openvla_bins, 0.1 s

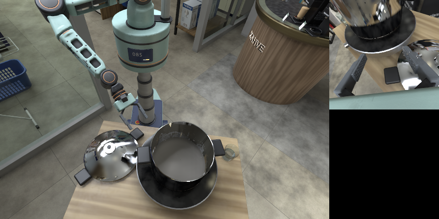R -123 56 789, 56 83 7, -72 53 -45, 80. Camera 815, 5 -60 -80

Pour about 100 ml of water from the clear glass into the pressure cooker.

113 138 122 127 131 131 255
